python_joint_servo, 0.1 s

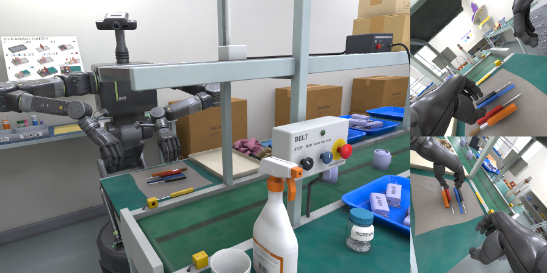R joints 90 64 -99 119 64 -46 29, 455 -203 102, 0 0 -100, 82 57 0, 40, tips 15 20 124, 21 74 125, 4 74 125, -12 75 122, -28 77 109. L joints 80 25 -106 117 8 -82 100, 475 6 70, 36 -6 -93, -92 15 -36, 22, tips 15 -29 124, 21 -65 126, 4 -65 125, -13 -65 122, -28 -67 109. Torso joints 246. Base. Camera 1483 -398 461, -83 48 -27, 51 86 -5
right.servo_j([1.570, 1.116, -1.729, 2.076, 1.118, -0.795, 0.514])
right.gripper.move(0.040)
right.move_thumb(0.015, 0.020, 0.124)
right.move_index(0.021, 0.074, 0.125)
right.move_middle(0.004, 0.074, 0.125)
right.move_ring(-0.012, 0.075, 0.122)
right.move_little(-0.028, 0.077, 0.109)
left.servo_j([1.388, 0.429, -1.843, 2.042, 0.142, -1.425, 1.739])
left.gripper.move(0.022)
left.move_thumb(0.015, -0.029, 0.124)
left.move_index(0.021, -0.065, 0.126)
left.move_middle(0.004, -0.065, 0.125)
left.move_ring(-0.013, -0.065, 0.122)
left.move_little(-0.028, -0.067, 0.109)
torso.move(0.246)
base.move(0.000, 0.000, 0.000)

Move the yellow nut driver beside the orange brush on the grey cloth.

right.servo_j([1.569, 1.116, -1.729, 2.077, 1.116, -0.795, 0.515])
right.move_thumb(0.015, 0.019, 0.124)
left.servo_j([1.453, 0.418, -1.786, 2.020, 0.325, -1.428, 1.687])
left.move_thumb(0.015, -0.028, 0.124)
left.move_ring(-0.013, -0.066, 0.122)
